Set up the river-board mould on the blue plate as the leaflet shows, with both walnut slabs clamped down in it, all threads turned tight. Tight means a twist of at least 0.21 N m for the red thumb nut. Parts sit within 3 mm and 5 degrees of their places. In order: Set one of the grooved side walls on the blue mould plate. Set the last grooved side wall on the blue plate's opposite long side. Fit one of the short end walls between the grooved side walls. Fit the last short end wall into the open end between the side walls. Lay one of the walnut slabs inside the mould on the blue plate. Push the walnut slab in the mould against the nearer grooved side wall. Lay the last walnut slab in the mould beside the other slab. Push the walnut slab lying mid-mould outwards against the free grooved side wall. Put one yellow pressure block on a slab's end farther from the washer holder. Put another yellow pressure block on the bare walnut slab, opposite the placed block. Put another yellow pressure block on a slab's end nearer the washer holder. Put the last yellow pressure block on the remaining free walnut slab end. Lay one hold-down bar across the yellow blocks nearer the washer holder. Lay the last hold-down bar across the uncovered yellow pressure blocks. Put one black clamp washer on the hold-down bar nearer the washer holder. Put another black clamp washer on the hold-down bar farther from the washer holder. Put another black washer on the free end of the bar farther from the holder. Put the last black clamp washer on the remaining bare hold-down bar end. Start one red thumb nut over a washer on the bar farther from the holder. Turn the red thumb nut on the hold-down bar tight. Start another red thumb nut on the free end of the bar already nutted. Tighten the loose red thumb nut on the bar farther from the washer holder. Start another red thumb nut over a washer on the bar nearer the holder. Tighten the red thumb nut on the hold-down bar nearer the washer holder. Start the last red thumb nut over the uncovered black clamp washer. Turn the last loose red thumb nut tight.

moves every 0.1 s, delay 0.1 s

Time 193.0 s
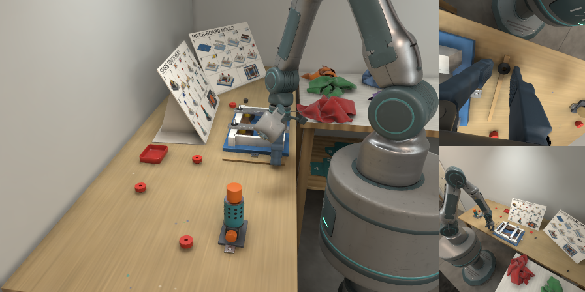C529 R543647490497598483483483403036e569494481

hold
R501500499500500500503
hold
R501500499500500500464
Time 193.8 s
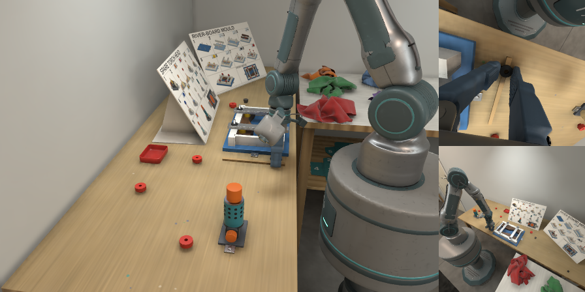C529 R543648491497599483483483403022e568495482

hold
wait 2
R501486500
R502473503
R504463513
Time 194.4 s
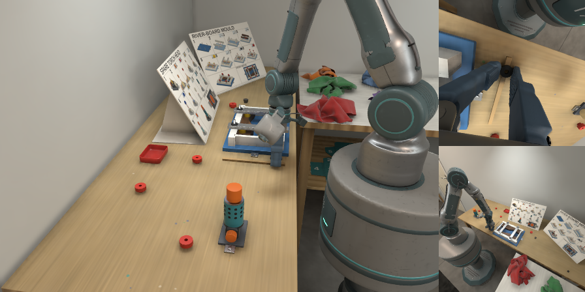C529 R543646491497599483483483403022e569494481

R506461525
R509468537
R511477545
R512482548
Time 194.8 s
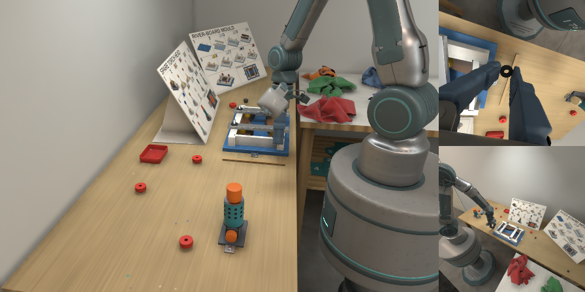C529 R545631501496598483483483403022e582488475

R512484548
R510489541501500500500
R508496531
R505505518
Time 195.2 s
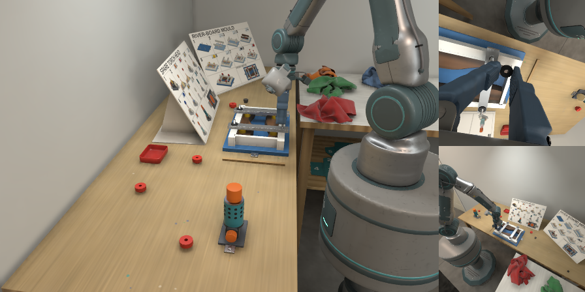C529 R550624521496598483483482403022e586489482

R503512507
R501510502
hold
R501499499
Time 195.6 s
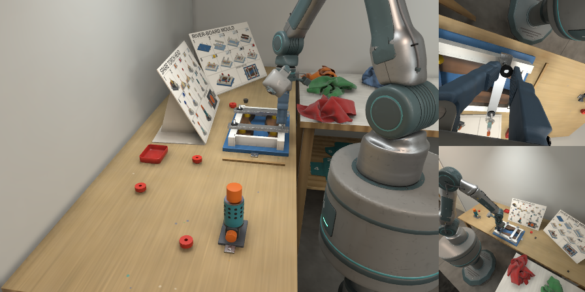C529 R551628527497599483483483403022e584491487

hold
hold
hold
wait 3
R501501499
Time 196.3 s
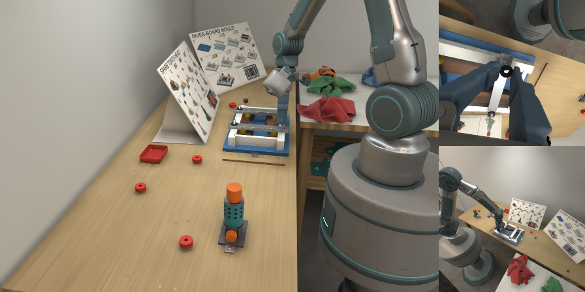C529 R551628527497599483483483403022e584491487

R501504499500501500500
R501506499
R501506498
R501504498
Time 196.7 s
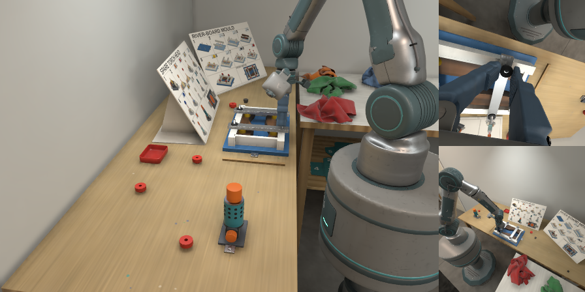C529 R551630527497599483482483403022e584492488

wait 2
R501498499
hold
R501502499
R501505499
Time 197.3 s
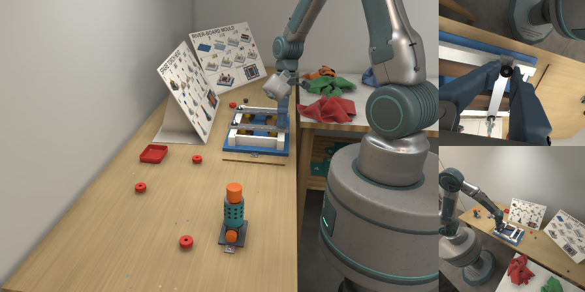C529 R551631527496599483482483403022e583492489

R501505499
R501504499
R501502499
hold
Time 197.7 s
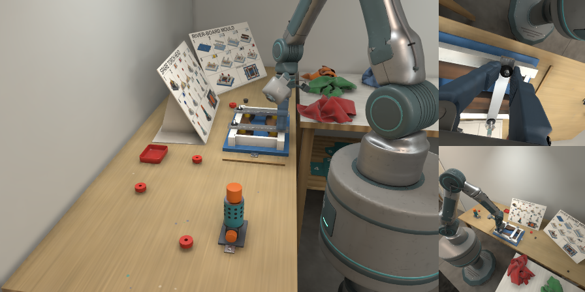C529 R551634527496599483482483403022e582493490

hold
R500499499500500500510
R500499499500500500506
hold
hold
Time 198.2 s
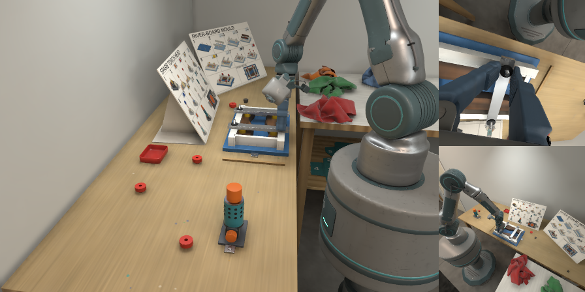C529 R551634527497599483482483403024e582493490

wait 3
R501499499
hold
hold
R501489497
R499479496500498500500
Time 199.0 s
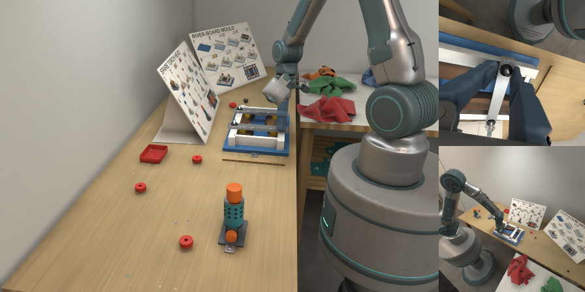C529 R551634527497599483482483403028e582494491

R492475493500494500500
R483478491501489500504
R471488487502481500500
R462500482503474500506
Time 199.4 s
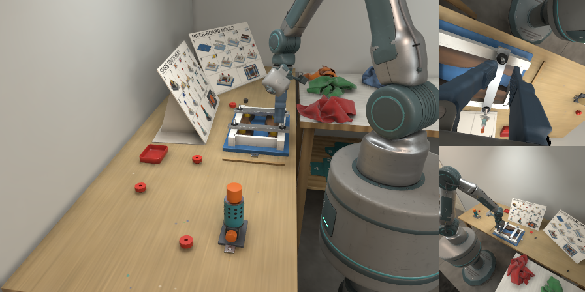C529 R547625524498599484491484402028e583490484

R457508479503470500500
R455509479503469501503
R455509479503470502500
R455508479503470503500
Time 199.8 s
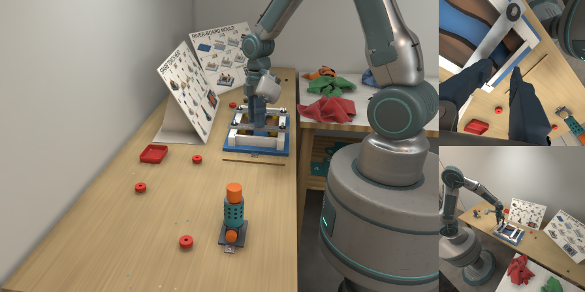C529 R529628516505599489533488406037e572493480

R455509479503470503500
R455509479503470503505
R455509479502470504500
R455509479501470504500
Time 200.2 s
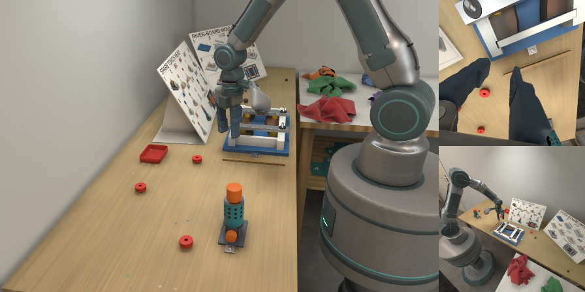C529 R509632507505600496572494430042e560497477

R457508480501472504500
R462507482501475503503
R475508488501483503500
R487508494500491502500
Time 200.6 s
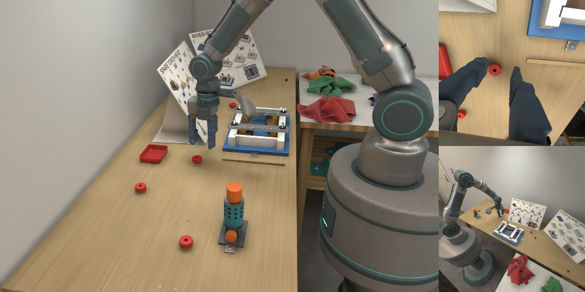C529 R490636499502600500594498467045e549503473

R496505497
R499501499500500501500
hold
hold
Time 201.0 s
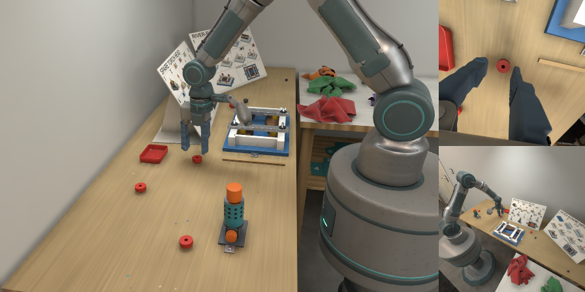C529 R486639497500600500597500475045e546505473

R501499499500500500500
hold
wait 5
R501507499
R501516499
